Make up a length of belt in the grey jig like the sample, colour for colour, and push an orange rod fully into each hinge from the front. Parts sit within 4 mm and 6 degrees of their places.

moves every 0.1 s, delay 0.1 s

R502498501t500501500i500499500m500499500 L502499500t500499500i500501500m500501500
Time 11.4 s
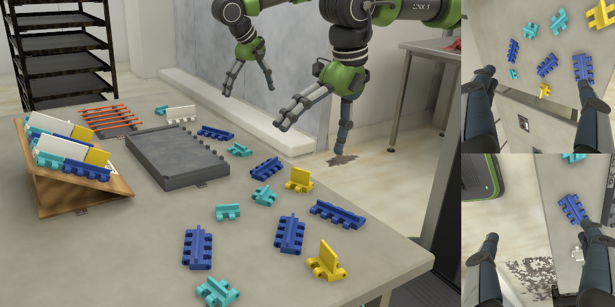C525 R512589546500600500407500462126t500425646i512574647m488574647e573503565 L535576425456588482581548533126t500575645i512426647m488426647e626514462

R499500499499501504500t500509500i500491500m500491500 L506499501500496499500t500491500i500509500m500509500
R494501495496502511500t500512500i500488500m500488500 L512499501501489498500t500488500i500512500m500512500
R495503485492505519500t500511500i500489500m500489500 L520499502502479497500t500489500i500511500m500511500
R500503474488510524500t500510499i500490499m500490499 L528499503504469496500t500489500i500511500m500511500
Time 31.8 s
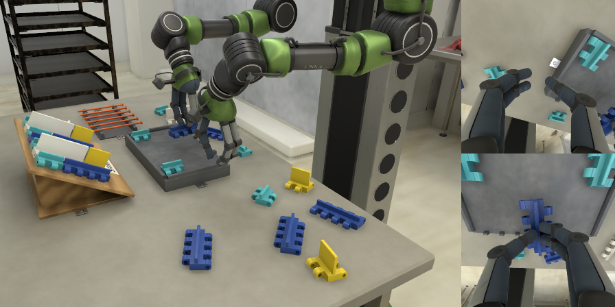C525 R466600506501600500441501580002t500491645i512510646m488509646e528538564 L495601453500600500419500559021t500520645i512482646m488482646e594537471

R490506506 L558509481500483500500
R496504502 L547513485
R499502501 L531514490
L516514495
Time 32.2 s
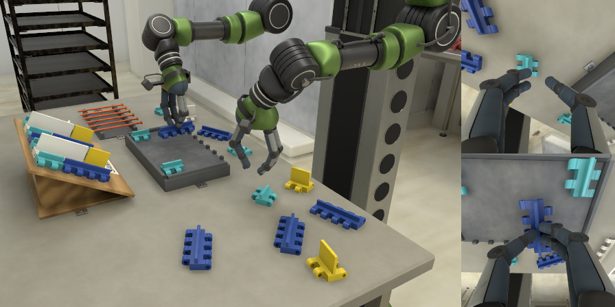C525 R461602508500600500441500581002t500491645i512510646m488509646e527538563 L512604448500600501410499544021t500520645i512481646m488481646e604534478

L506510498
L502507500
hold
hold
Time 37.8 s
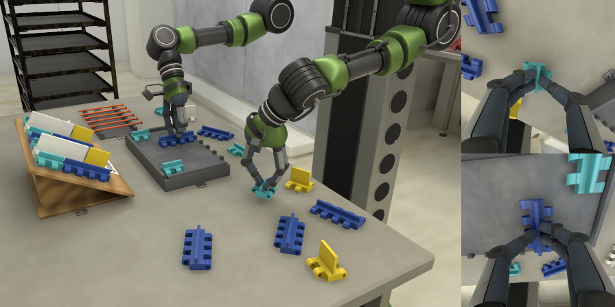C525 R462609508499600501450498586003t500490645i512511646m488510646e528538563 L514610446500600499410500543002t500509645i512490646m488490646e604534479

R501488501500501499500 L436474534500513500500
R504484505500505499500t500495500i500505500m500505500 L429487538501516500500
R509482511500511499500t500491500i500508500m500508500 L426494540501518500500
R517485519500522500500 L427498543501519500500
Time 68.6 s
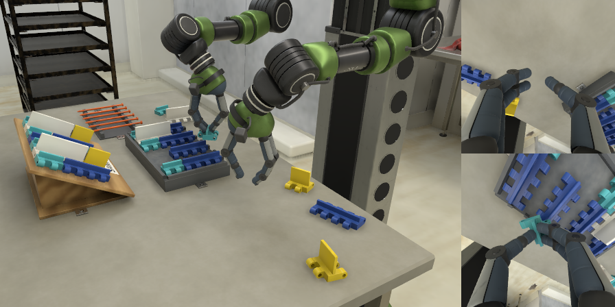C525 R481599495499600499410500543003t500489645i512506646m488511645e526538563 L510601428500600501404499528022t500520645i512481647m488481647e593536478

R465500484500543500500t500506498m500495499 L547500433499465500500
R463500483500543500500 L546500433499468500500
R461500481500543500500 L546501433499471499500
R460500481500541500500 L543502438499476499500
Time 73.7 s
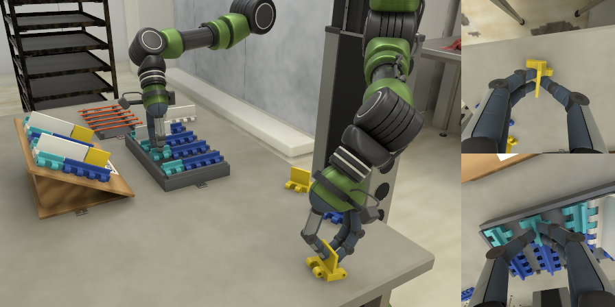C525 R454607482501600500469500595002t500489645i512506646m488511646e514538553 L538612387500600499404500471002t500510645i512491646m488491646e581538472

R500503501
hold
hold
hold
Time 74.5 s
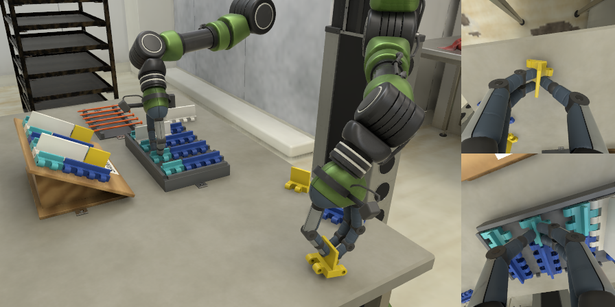C525 R453609482501600500469501595004t500488645i512506646m488511646e514538553 L537607387500600499404500471002t500510645i512491646m488491646e582538474

R501492501t500499500i500501500m500502500 L461452530500522500500
R501487501m500501500 L451465538500533500500
R501480502t500493500i500511500m500507500 L446481542501540500500
R503473506m500506500 L445491542501544500500
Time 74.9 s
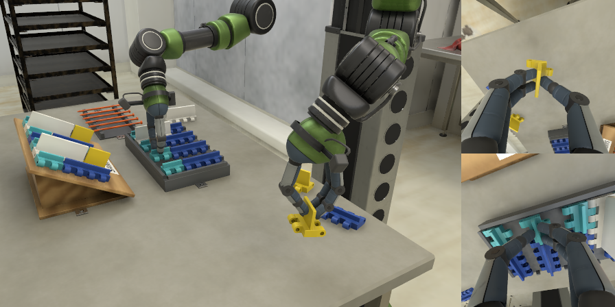C525 R454607482501600500469501595006t500487645i512507646m488513646e514538553 L527594395500600499400500491002t500510645i512491646m488491646e583538474

R509470520500501500500 L446496540501545501500
R517471536500502500500i500505500 L447499540501546501500
R524479552 L447499540501546501500
R529487561500503501500 L447499541501546501500
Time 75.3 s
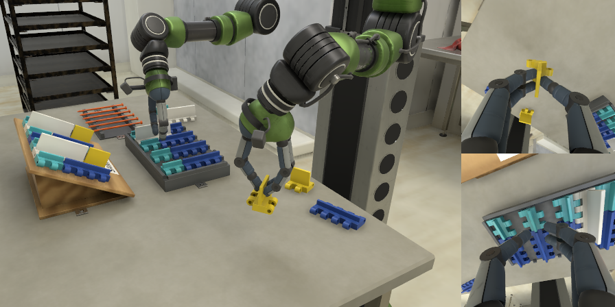C525 R456598487501600500470501595021t500480645i512518646m488518646e518538557 L509592408501600499408501539002t500510645i512491646m488491646e581538468

R529494562 L444499543501546501500
R528498558501503500500 L441500544501545500500
R522500546 L439500545501540500500
R516500533 L440500544501532500500
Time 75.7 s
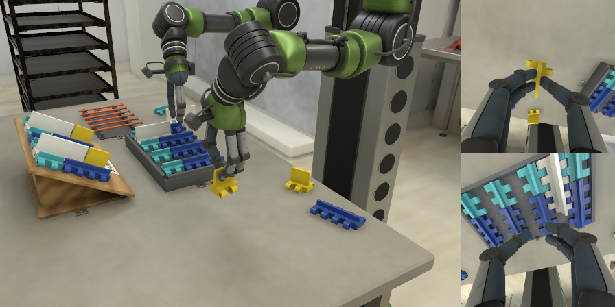C525 R465594506500600499473501596022t500480645i512519646m488519646e535538567 L491592421500600499440501580002t500510645i512491646m488491646e571538459

R509500519 L450499538501521501500
L463499529
L479499517
L491499508
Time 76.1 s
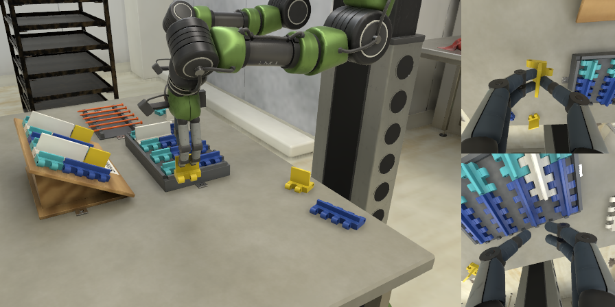C525 R469595515500600500474500596022t500480645i512519646m488519646e542536570 L474592434500600499466501594002t500510644i512491646m488491646e558536455

R502499501 L498499503
hold
hold
hold
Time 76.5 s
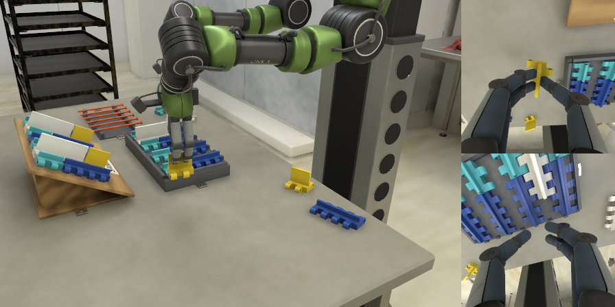C525 R469594515500600500474500596022t500480645i512519646m488519646e542536570 L471592436500600500466500594002t500510644i512491646m488491646e556535455

B498497501
B494490504
B489479509
B483467514
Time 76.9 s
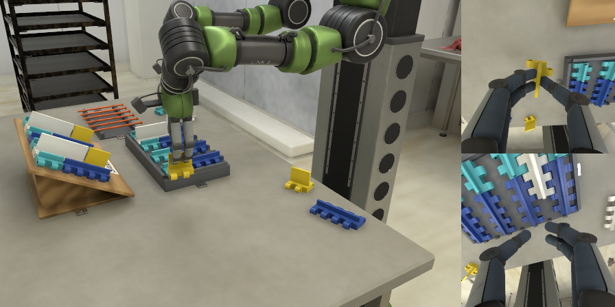C525 R469595516500600501473499596022t500480645i512519646m488519646e541536574 L472592437500600501466499594002t500510644i512491646m488491646e557535460

Lt500494498i500507497m500507497 B478457518
B474449521
B472444523
B470442523
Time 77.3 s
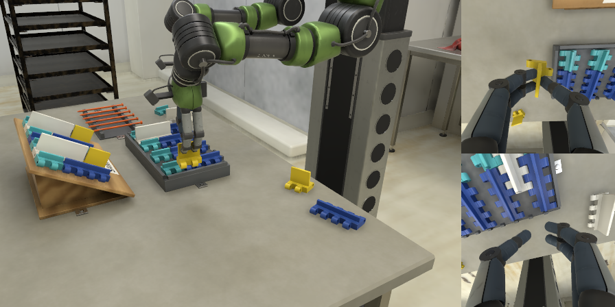C525 R469594530500600500468500595022t500480645i512519646m488519646e539536589 L475592452499600500461500592002t500510645i512491646m488491646e559535476

B471443523
B473446523
B475451521
B478458517
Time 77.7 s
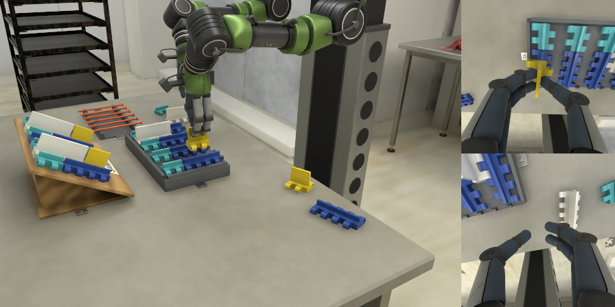C525 R466594551500600500462500592022t500480645i512519646m488519646e532536614 L478591473500600500455500589002t500510645i512492646m488491646e560535502

B483468513
B489479509
B495490505
hold
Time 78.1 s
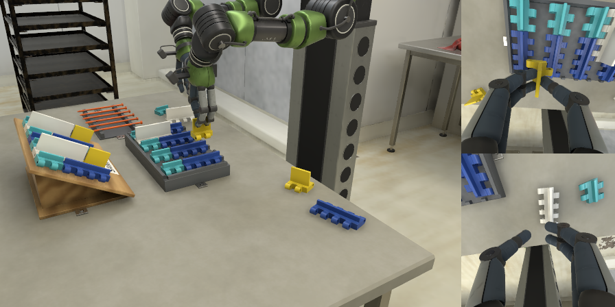C525 R464595564500600500458500591022t500480645i512519646m488519646e527536629 L480591486500600499451500587002t500510645i512492646m488491646e561535518

hold
hold
hold
hold
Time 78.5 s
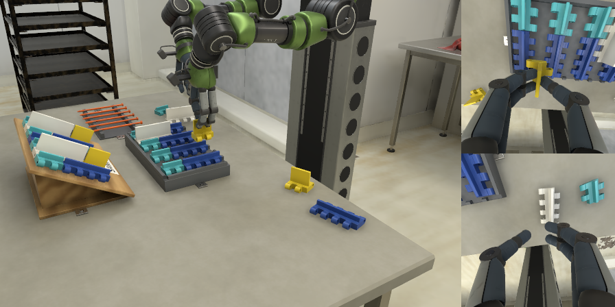C525 R464595562500600501458500591022t500480645i512519646m488519646e527536629 L480592485500600500451500587002t500510645i512492646m488491646e561535518

hold
hold
hold
hold
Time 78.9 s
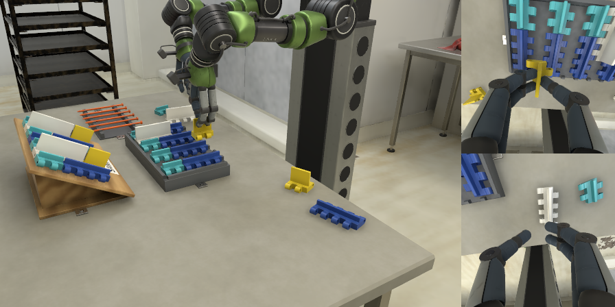C525 R465594563500600500458500591022t500480645i512519646m488519646e527536629 L480591486500600500451500587002t500510645i512492646m488491646e561535519

hold
hold
hold
R492500509 L502505502
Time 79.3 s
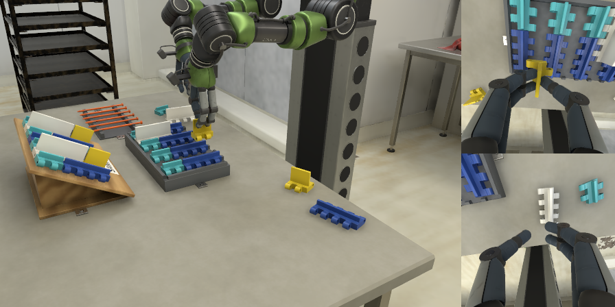C525 R464595563500600500458500591022t500480645i512519646m488519646e527536629 L480592485500600500451500587002t500510645i512492646m488491646e561535518

R483503516 L502511502
R480515517 L503515502
R484526514500501500500 L503515502
R491528508 L503511502
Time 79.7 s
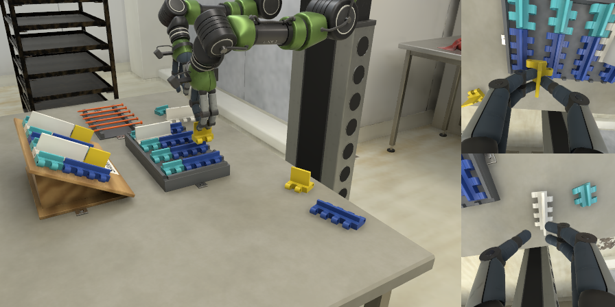C525 R460596567500600500458500591022t500480645i512519646m488519646e527537627 L480594486500600500451500587002t500510645i512492646m488491646e561535519

R496522505 L502507501
R499513502500500501500
R501507501 L501501501
hold
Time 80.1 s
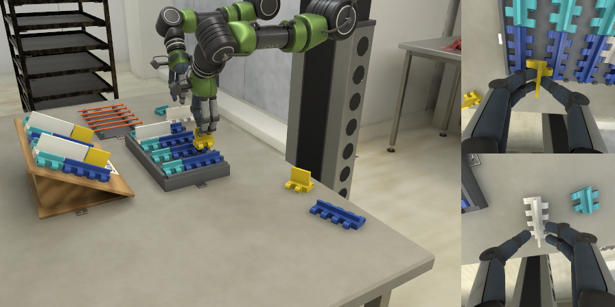C525 R458604569501600500458500591022t500480645i512519646m488519646e526537626 L481598486500600500451500587002t500510645i512492646m488491646e561535519

hold
hold
R500508501 L500503500497500498500
R501515501t500503500i500497500m500497500 L500507500495499497500
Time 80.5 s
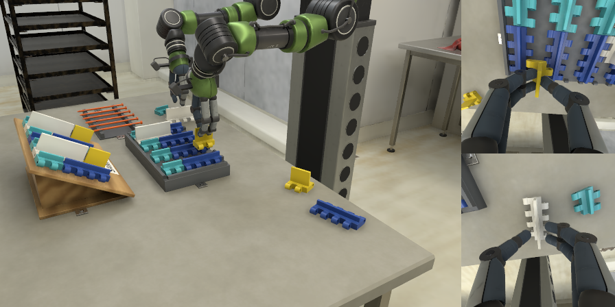C525 R458605568500600500458500591022t500480645i512519646m488519646e526537626 L481598486500600500451500587002t500510645i512492646m488491646e561535519

R501521501t500504500i500496500m500496500 L500510500495499497500
R501520500t500504500i500496500m500496500 L501510500
R500514500t500504500i500496500m500496500 L501510500
Rt500504500i500496500m500496500 L501510500
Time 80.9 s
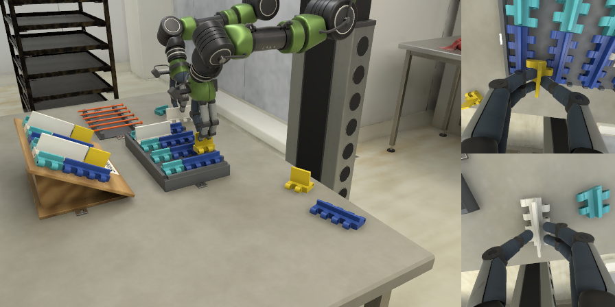C525 R458611569500600500458500591014t500484645i512515646m488515646e525537625 L481601486503600495450506587002t500510645i512492646m488491646e561535519

Rt500504500i500496500m500496500 L501509500
Rt500504500i500496500m500496500 L501508501
Rt500504500i500496500m500496500 L501506501
Rt500504500i500496500m500496500
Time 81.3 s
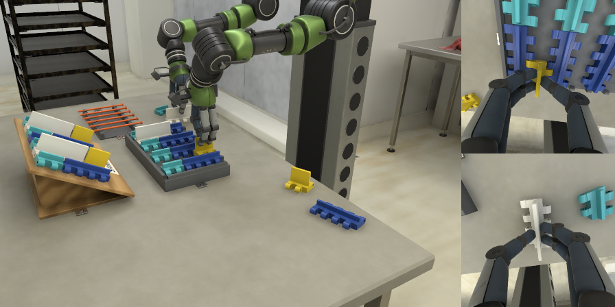C525 R458612568500600500458500591005t500489645i512511646m488510646e524537625 L481604486503600495450506587002t500510645i512492646m488491646e560535519

Rt500499500i500495500m500498500
Rt500502499i500499499
Rt500506497i500497498m500496498 L501500500
Rt500510496i500496497m500494497
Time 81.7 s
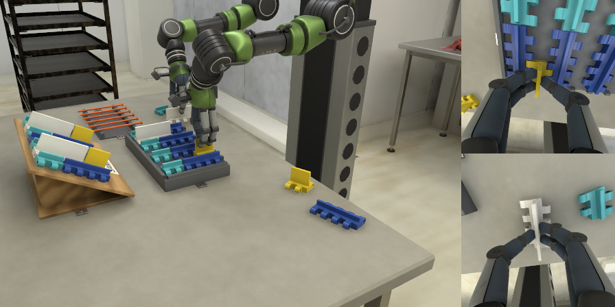C525 R458612569500600500458500591004t500488645i512509647m488509647e524537625 L481605486503600495450506587002t500510645i512492646m488491646e560535519

hold
Rt500508497i500494498
Rt500507497 Lt500497499i500503499m500503499
Lt500499500i500501500m500501500
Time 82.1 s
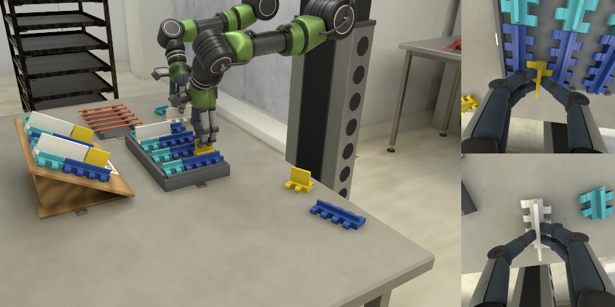C525 R458612568500600500458500591002t500491645i512510646m488509646e524537625 L481605486503600495450506587002t500510645i512491646m488491646e560535519

R501493500 L500497501t500502500i500498500m500498500
R501482500 L501496501t500503500i500497500m500497500
R501465497 L501492501t500500499i500500499m500500499
R501448492 L501487500t500501500i500499500m500499500
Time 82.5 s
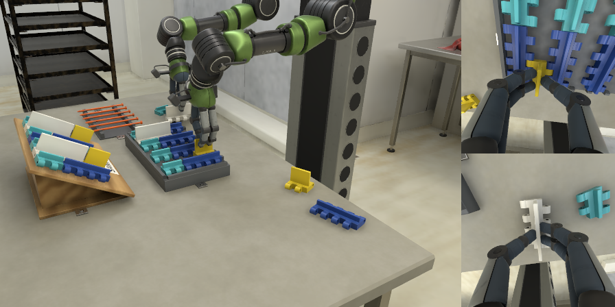C525 R458608568500600500458500591002t500491645i512509646m488509646e525537625 L481604486503600495450506587006t500513645i512489646m488489646e560535519

R502438482 L503481498t500507500i500492500m500492500
R504437468 L507475495500499500500
R504447452500499500500 L519475486500492500500
R505463438500498500500 L534479474500480500500
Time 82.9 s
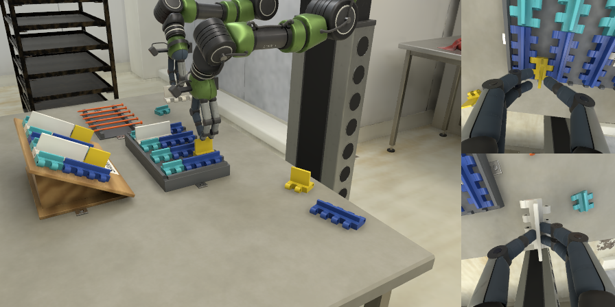C525 R458590562500600500458500591002t500491645i512509646m488509646e524537626 L482598485503600495450506586018t500518645i512483646m488483646e561535519

R506478429500497500500 L546486463501469501500
R507489424 L552492459501462501500
R507495422499497499500 L552496459501459501500
R507498422 L551498461500457501500
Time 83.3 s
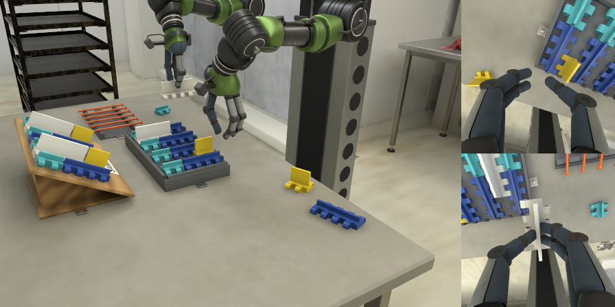C525 R459583538500600501456499590002t500491645i512509646m488509646e512539618 L496594473503600497424504565021t500520645i512481646m488481646e569537522

R506499422499497500500 L548499463500457501500
R506499422499497500500 L546499464500457501500
R506499422 L545499465500457501500
R506500422499498500500 L545500465500457501500
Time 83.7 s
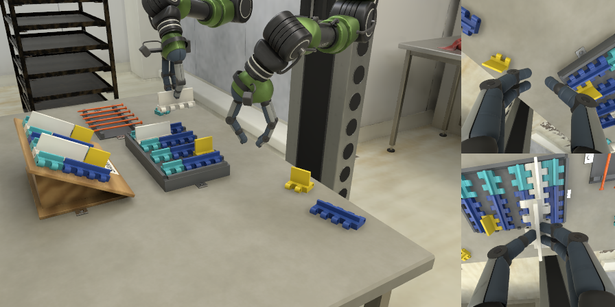C525 R461583509500600501453499588002t500491645i512509646m488509646e499535597 L513593459502600500401502515021t500520645i512481646m488481646e578538528

R506505423499498500500 L546499465499457500500
R505512425 L547500464499457500500
R504522436 L549499463499457501500
R503532453 L552500460498457501500
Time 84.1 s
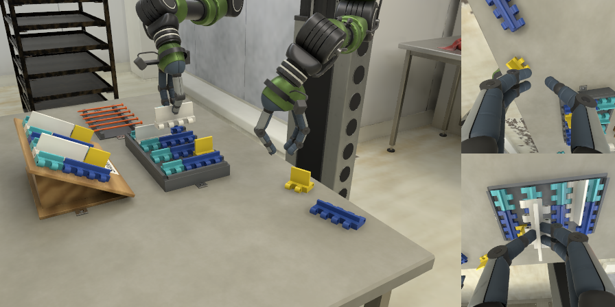C525 R463586484500600501451499587002t500491645i512509646m488509646e492527577 L528594447501600501406502466021t500520645i512481646m488481646e580538531

R502534472 L555504458498460501500
R500528488 L557511457499466500500
R499519497 L551520461499475500500
R499510501 L540529470499486499500
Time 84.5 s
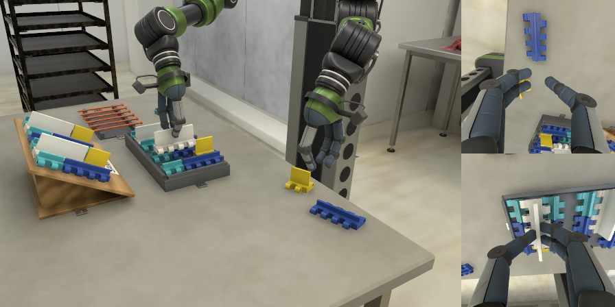C525 R464595476500600501451500587002t500491645i512509646m488509646e490522569 L544596434499600501425500434021t500520645i512481646m488481646e580538530

R500505502 L525532482499494499500
R500502502 L513527491
R500501502 L505518497
L501509500
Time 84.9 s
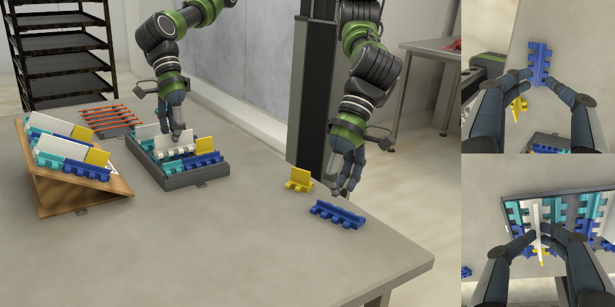C525 R464598476500600500451500587002t500491645i512509646m488509646e489522569 L552606427500600500431500428021t500520645i512481646m488481646e580538525

L500504501
hold
hold
hold
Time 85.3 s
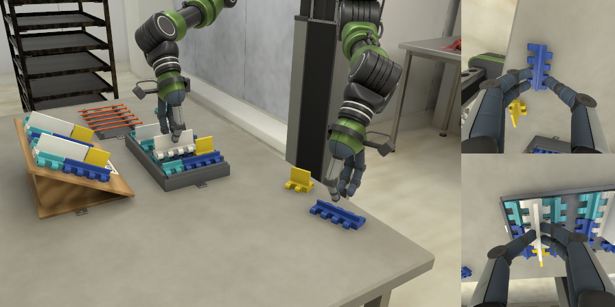C525 R463598476500600500451500587002t500491645i512509646m488509646e489522569 L552607427500600500431500428021t500520645i512481646m488481646e580538524

hold
hold
L500498502
R500498502
hold
hold
R500499502 L500499502
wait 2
R501500501502499502500 L500508501
R502502501504498504500 L501518501t500497500i500504500m500504500
R503504501 L501525501t500496500
